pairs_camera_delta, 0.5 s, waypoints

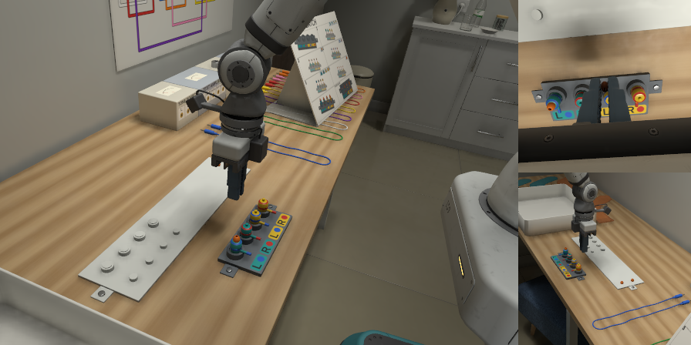R -42 32 680, -10 84 53, 37 -47 80, 7. Base. Camera 464, 10 -85 -52

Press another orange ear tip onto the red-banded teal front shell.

position x=+23 y=+34 z=-36 rotation rx=-0.5 ry=+0.0 rz=-0.1 grip=-1 | base forward=+0 left=+0 turn_left=+0.0
